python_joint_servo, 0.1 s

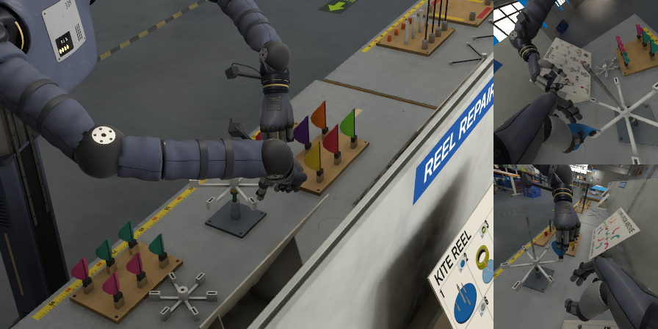R joints 66 20 -78 53 114 -67 -43, 574 -45 209, -40 15 -90, 34 94 0, 33, tips 15 23 124, 24 70 125, 6 70 125, -10 40 66, -21 39 59. L joints 66 45 -88 91 97 -40 -43, 532 117 194, 7 -5 -100, -23 97 -6, 19, tips 15 -30 124, 24 -64 126, 6 -63 125, -10 -40 63, -21 -39 58. Torso joints 785. Base. Camera 983 -1290 1139, -29 78 -55, 95 31 -5
right.servo_j([1.159, 0.354, -1.361, 0.921, 1.995, -1.170, -0.750])
right.gripper.move(0.033)
right.move_thumb(0.015, 0.023, 0.124)
right.move_index(0.024, 0.070, 0.125)
right.move_middle(0.006, 0.070, 0.125)
right.move_ring(-0.010, 0.040, 0.066)
right.move_little(-0.021, 0.039, 0.059)
left.servo_j([1.159, 0.780, -1.543, 1.592, 1.700, -0.703, -0.756])
left.gripper.move(0.019)
left.move_thumb(0.015, -0.030, 0.124)
left.move_index(0.024, -0.064, 0.126)
left.move_middle(0.006, -0.063, 0.125)
left.move_ring(-0.010, -0.040, 0.063)
left.move_little(-0.021, -0.039, 0.058)
torso.move(0.785)
base.move(0.000, 0.000, 0.000)

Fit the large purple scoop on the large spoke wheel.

right.servo_j([1.160, 0.354, -1.361, 0.922, 1.995, -1.170, -0.749])
right.move_thumb(0.015, 0.022, 0.124)
right.move_index(0.024, 0.071, 0.125)
right.move_middle(0.006, 0.071, 0.125)
right.move_ring(-0.010, 0.041, 0.065)
left.servo_j([1.201, 0.808, -1.544, 1.636, 1.705, -0.726, -0.719])
left.gripper.move(0.010)
left.move_thumb(0.015, -0.035, 0.123)
left.move_index(0.023, -0.060, 0.125)
left.move_middle(0.006, -0.061, 0.125)
left.move_ring(-0.010, -0.040, 0.065)
left.move_little(-0.021, -0.039, 0.059)
